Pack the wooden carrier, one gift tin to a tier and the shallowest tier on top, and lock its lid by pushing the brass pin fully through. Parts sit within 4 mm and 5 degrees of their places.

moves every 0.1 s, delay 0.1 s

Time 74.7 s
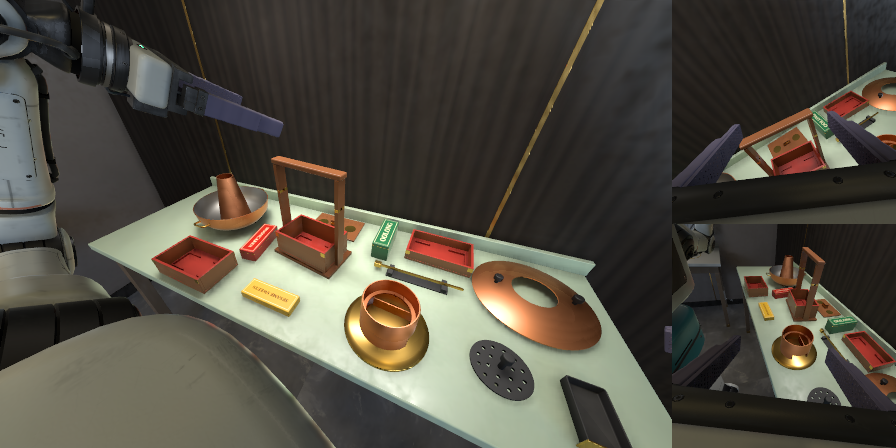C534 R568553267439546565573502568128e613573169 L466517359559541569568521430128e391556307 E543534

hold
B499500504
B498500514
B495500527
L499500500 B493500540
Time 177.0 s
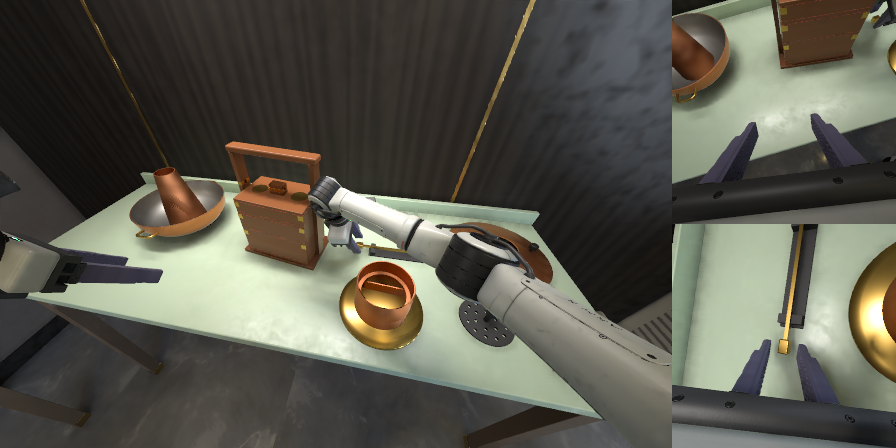C540 R519627374534588532484539409039e552565302 L409585315518582555595500468080e366537211 E494540

hold
R500500500500500501460
hold
R500500500500500500500
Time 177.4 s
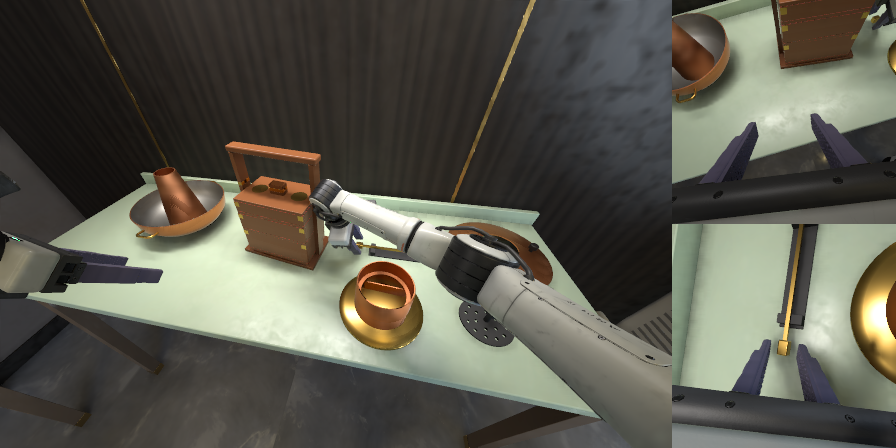C540 R519628374533589532484539409039e552566302 L409585315518582555595500468080e366537211 E494540

hold
hold
hold
R500500500
R500495500
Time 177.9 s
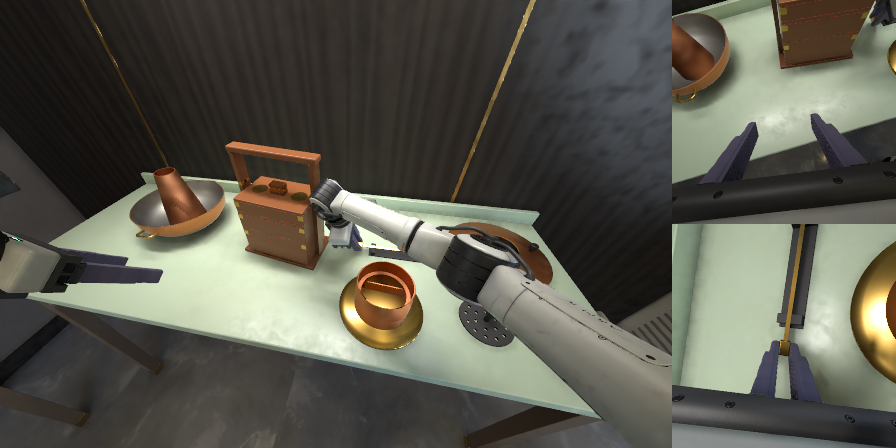C540 R519627374533589532484539409015e552565302 L409585315518582555595500468080e366537211 E494540

R500489500
R500479500
R500472500
R500476500
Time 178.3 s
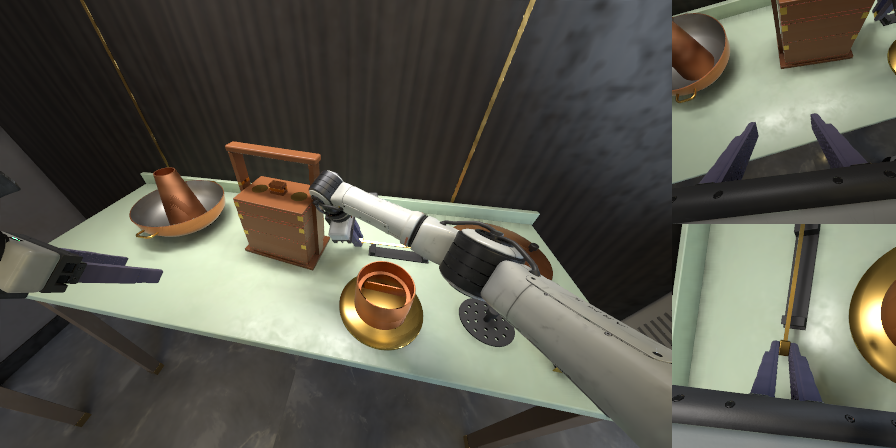C540 R519619374533589532484539409015e554562303 L409585315518582555595500468080e366537211 E494540

R501485500
R501493500
R500497500
hold
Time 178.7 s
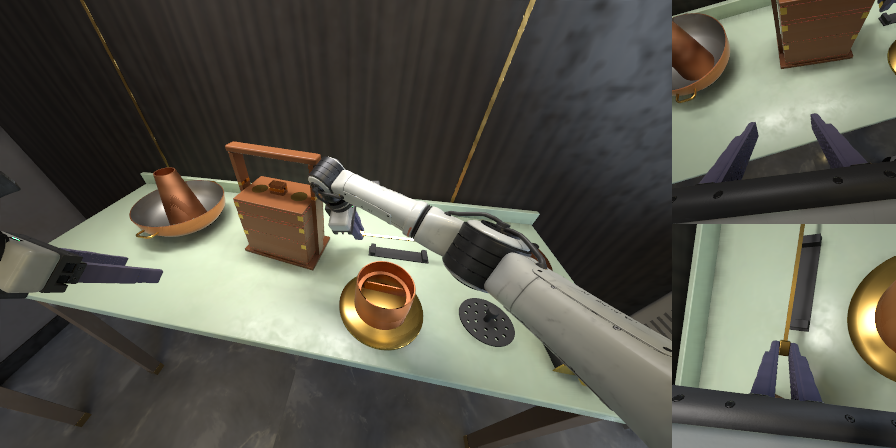C540 R519615374533589532484539409015e554560304 L409585315518582555595500468080e366537211 E494540

hold
R502499499500498499500
R503497498500495499500
R506494497499490500500
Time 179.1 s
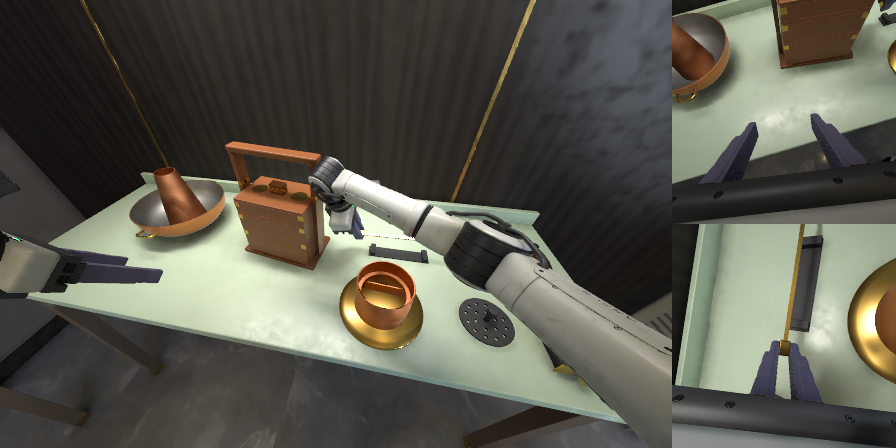C540 R519614373533588534488539409015e556561304 L409585315518582555595500468080e366537211 E494540

R508492496498486500500
R509491495497484500500
R508491494497483500500
R508490494497482500500
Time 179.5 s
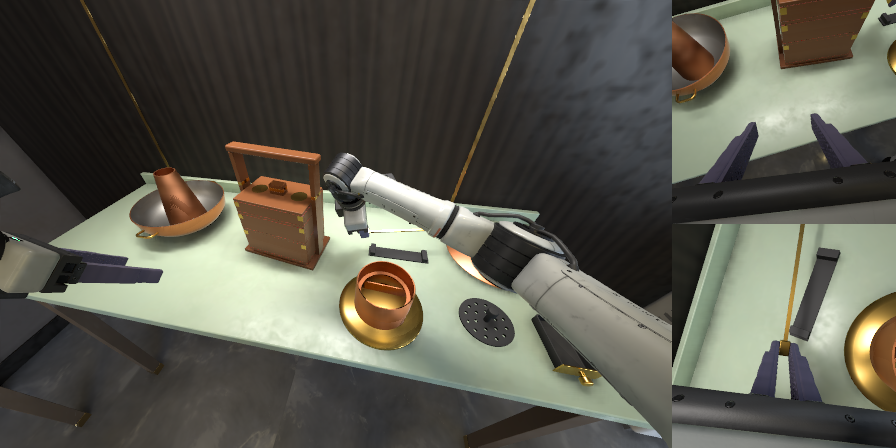C540 R523610371522590538513536408015e569561304 L409585315519582555595500468080e366537211 E494540

R509490494497482499500
R509490494497483499500
R508490494498483499500
R508490494498482499500
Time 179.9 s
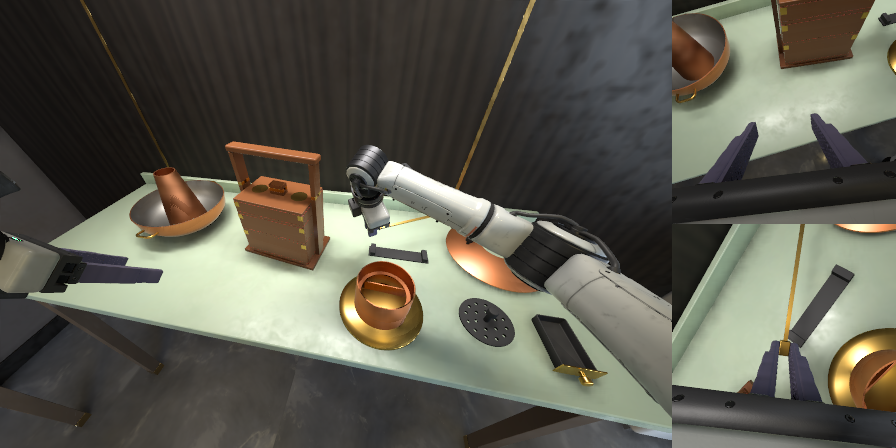C540 R527606369513591539536533412015e580560303 L409585315518582555595500468080e366537210 E494540

R508490494497482499500
R508490494497482498500
R508491494498482498500
R508490494498483498500
